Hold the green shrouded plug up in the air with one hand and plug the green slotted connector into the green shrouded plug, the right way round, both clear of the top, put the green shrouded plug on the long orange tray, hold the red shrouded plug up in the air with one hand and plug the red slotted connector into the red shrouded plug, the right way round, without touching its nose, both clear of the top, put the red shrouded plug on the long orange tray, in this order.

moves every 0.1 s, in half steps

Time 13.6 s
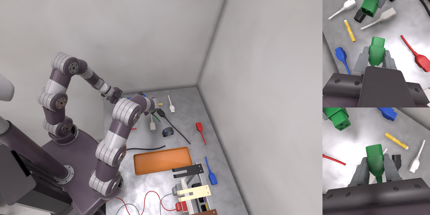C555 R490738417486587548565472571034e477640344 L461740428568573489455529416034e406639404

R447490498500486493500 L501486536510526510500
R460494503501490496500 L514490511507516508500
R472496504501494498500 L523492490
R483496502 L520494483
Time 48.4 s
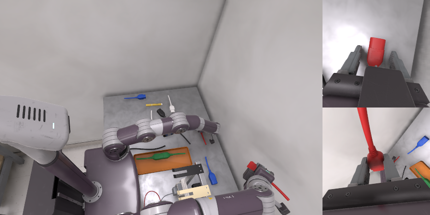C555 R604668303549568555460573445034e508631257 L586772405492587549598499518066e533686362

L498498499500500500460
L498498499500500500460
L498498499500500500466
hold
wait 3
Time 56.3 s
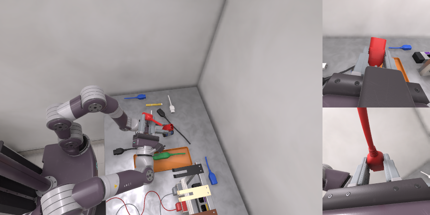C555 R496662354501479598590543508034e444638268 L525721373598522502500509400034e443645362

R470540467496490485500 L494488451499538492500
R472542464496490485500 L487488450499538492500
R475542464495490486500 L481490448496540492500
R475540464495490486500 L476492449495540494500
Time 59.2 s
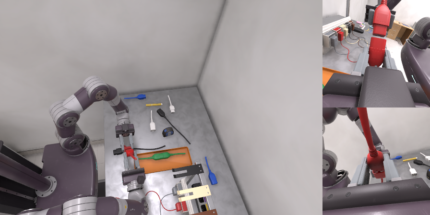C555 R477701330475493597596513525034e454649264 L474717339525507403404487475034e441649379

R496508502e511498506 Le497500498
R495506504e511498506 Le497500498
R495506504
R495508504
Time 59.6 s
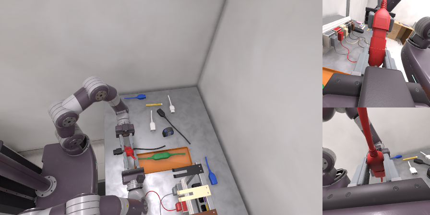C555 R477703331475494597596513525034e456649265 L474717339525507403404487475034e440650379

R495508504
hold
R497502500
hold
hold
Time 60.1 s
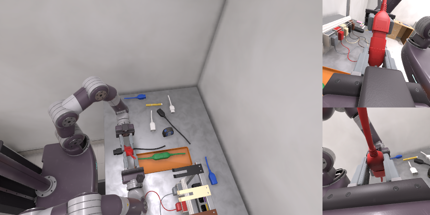C555 R476704332475493597596513525034e456650265 L474717339525507403404487474034e440650379

R496506502
R494510505499500502500
R491514508
R490518510
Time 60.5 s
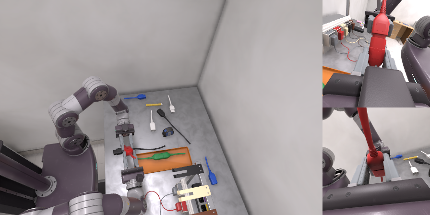C555 R476706333476493597596513525034e457651266 L474717339525508403404487475034e440650379

R491518508
R490518510497498500500
R489520512
R487522510494498501500
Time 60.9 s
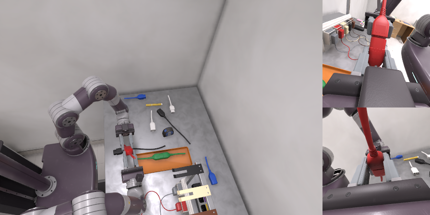C555 R475707334476491597596513525034e458653267 L473718340525509404404487474034e440650380

R487520510
R490516507
hold
hold
R493504502
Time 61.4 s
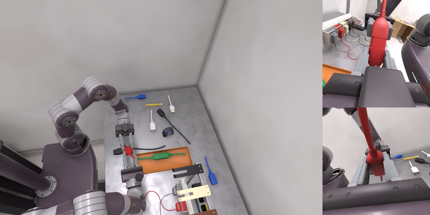C555 R475708334476492597596513525034e458653267 L473718340525510404404487474034e440649379

R497498500496500499500
R500492497
R502490494498500499500
R502490494
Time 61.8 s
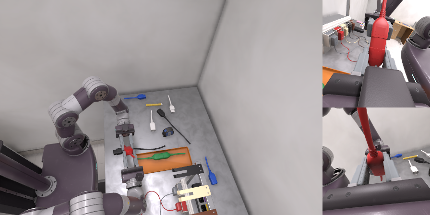C555 R476706334476494597596513525034e457651267 L474717339525507403404487474034e440649379

R502490494
hold
L497500500
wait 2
R498498499500500500500
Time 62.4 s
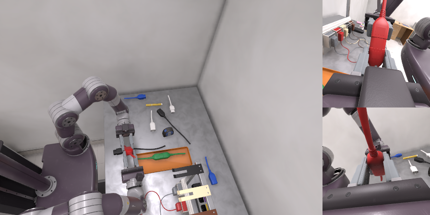C555 R476706333476495597596513525034e457651266 L474717338525507403404487474034e440649379

hold
hold
hold
R498498499
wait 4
R498498499
hold
hold
hold
R498498499500500500532
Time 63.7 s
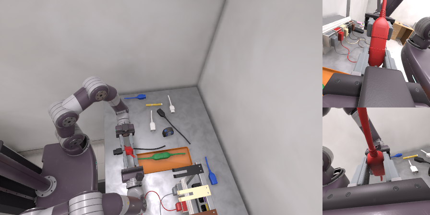C555 R476706334476495597596513525034e457651266 L474717339525507403404487474034e440650379

hold
hold
hold
hold
hold
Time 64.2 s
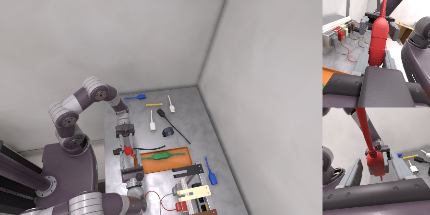C555 R476706334476495597596513525066e457651266 L474717339525507403404487475034e440650379

R504498478503500500500
R508498456
R514500438503500500500
R517504430 L500498497
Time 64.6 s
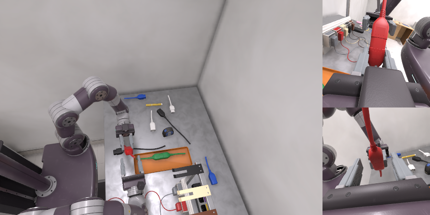C555 R478707324476493597596513525066e458651262 L474717339525507403404487475034e440650379

R522508451497504500500 L510496500504492495500
R523512480493508502500 L522492501507484490500
R529516494489510502500 L533490502511478486500
R535520496487514500500 L539490504513474482500
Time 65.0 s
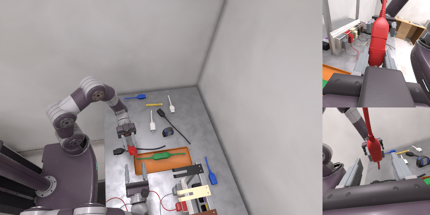C555 R485710319482499598597515518066e460652259 L480716339537510408407496463034e438647377

R538520493486516502500 L544490505515470484500
R536520492486516502500 L545490504514468485500
R533520492486514502500 L542492504515468486500
R532520491485514504500 L541492506515468486500
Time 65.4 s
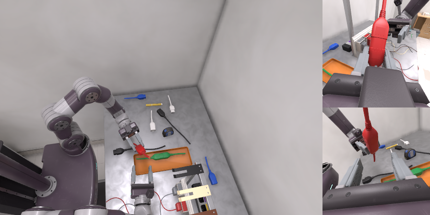C555 R493715318493509599598518506066e461652258 L489714340558514420419511443034e435643372

R529518492485516504500 L542492507517468488500
R526518492485516504500 L541494506518466489500
R524520491485514504500e494494498 L538496506517466490500e493482472
R523520490485514504500e494494498 L537498508516466492500
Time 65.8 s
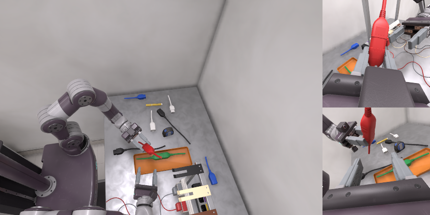C555 R499719316503519598598521493066e460651257 L499713341577518438436525428034e432640365

R521520488485516504500 L538500509516466495500
R518520489486516505500 L537500508515466496500
R516520489486514505500 L532500507516464499500
R514520488486514505500 L531504508516464502500
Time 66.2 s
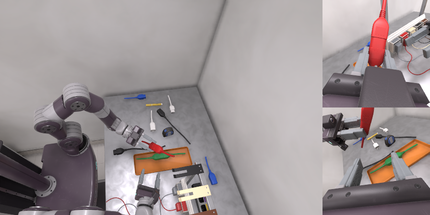C555 R503724314512529595595523480066e458650257 L507714343590522462456535417034e430638358

R512518487486516505500 L530508507515464504500
R510518487484516505500 L528510509514464505500
R508520486485514506500 L527512508512466507500
R505520486485514506500 L525514506510466510500
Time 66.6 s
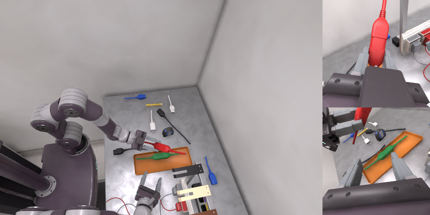C555 R506728311521540589591525467066e456648257 L513716345595528488476541412034e429638351

R504520485485514506500 L522516507510464513500
R502518487485514506500 L519520504508466516500
R501518486485514506500 L516522502504468518500
R498518483485514506500 L513528502500468520500
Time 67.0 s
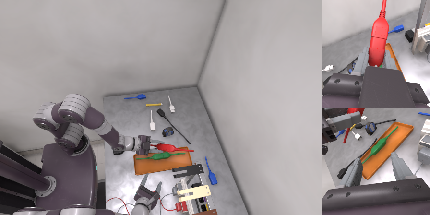C555 R506732308528550582586525455066e453646258 L518721346591540512493543410034e432638345

R495518484487514508500 L510530500497468520500
R495518484487512508500 L508534499493470522500
R492518484485512506500 L505538496492474524500
R490518483485514506500 L501542496489476524500
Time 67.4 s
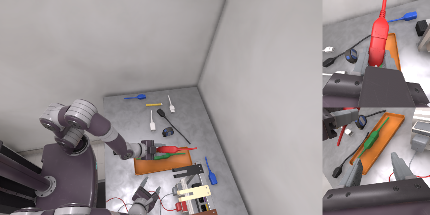C555 R505737304533559573580524445066e450644258 L520729345578556528505538408034e439638339

R488518483487514508500 L498544493484478525500
R486518482487514508500 L494546491479482524500
R483518482486512509500 L493548490476484522500
R480518483486512509500 L488550489474486521500
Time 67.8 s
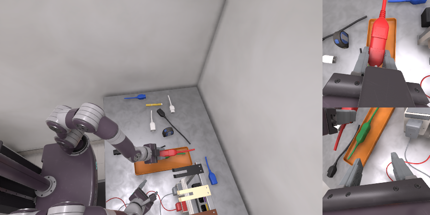C555 R502741300536568564572523435066e447643259 L519740343562573527513525404034e446640337

R479518482487514508500e489496502 L487552488472488521500e542504501
R479518482487514508500 L485556484470490520500
R480516483487510508500 L485562484471492516500
R481512486490508507500 L485562486473494510500
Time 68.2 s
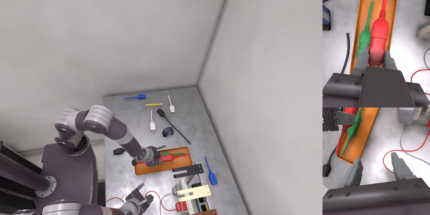C555 R499745296537576554565520427066e444641259 L517753340550585514518506402034e454643338

R484510488492508507500 L488556493482496507500
R487508490494506505500 L492542497
R492504494496504502500 L497526498497500500500
R492502497497502500500 L497514498
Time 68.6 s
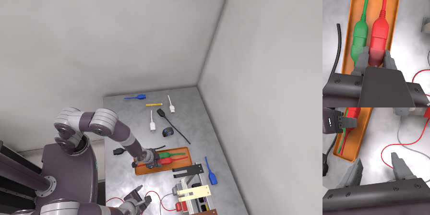C555 R497747294537579549561520423066e444640260 L516762339548587510519501402034e456650339

hold
hold
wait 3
L499498502
L498498503
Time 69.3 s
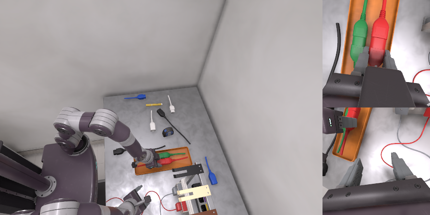C555 R496747294537579549561519423066e444640260 L515762339548587510519501402034e456651339

hold
hold
hold
L500498500
L503500500
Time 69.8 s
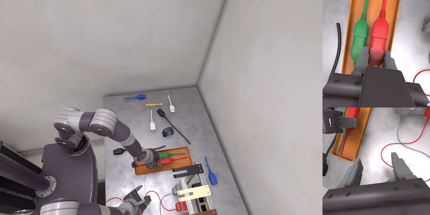C555 R496747294537579549561519423066e444640260 L515762339548587510519501402034e456651339

L504502498
L505504496
L505506496
L505506496
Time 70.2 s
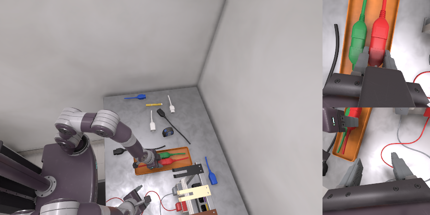C555 R496747294537579549561519423066e444640260 L517764338548587510519501402034e458652339

L502508497500500497500
L501508498
L500508500
L497508500
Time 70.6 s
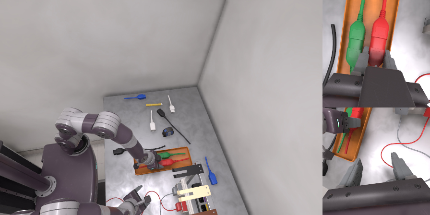C555 R496747294537579549561519423066e444640260 L518766338549587510519500402034e459654338

L497508500
L497508500
L497510500
L498510499
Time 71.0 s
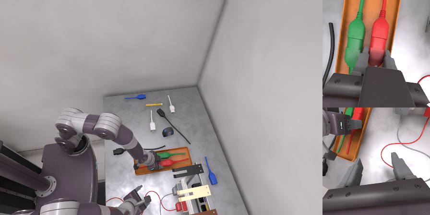C555 R496747294537579549561519423066e444640260 L518768338549587510519500402034e459656338

L498508499
L497508500
L497508500
L497508500
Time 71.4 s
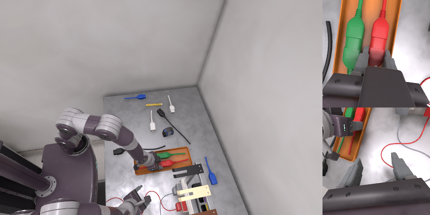C555 R496747294537579549561519423066e444640260 L518771338549587510519500402034e460659338

L497498500500500500500
hold
hold
hold
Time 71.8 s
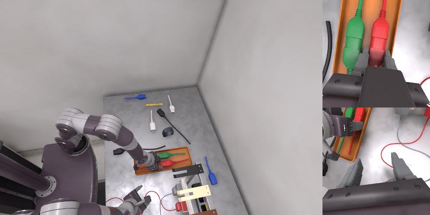C555 R496747294537579549561519423066e444640260 L518771338549587510519500402034e460659338

hold
hold
L497498500499500502510
L497498500499500502506
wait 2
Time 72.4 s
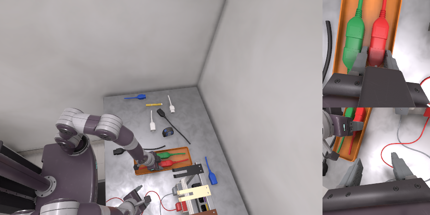C555 R496747294537579549561519423066e444640260 L518771338548587509519500402040e460658338

hold
hold
L498492499
L498484499
L499476502
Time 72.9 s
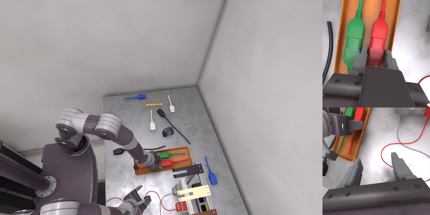C555 R496747294537579549561519423066e444640260 L518769338548587509519500402040e459657338

L499470502
L499466502
L497460500
L489442502
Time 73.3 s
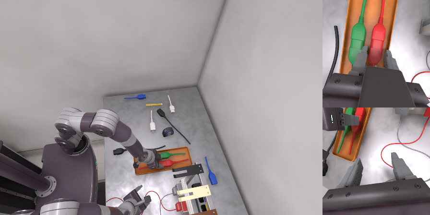C555 R496747294537579549561519423066e444640260 L517761338549587509519500402040e457651339

L476426502
L456424505
L440432507
L431438508502498501500
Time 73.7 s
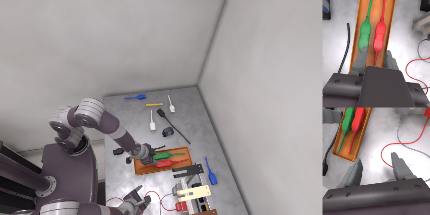C555 R496747294537579549561519423066e444640260 L507745339549587509519499402040e447637341

L432444507
L456466505
L483490502
hold
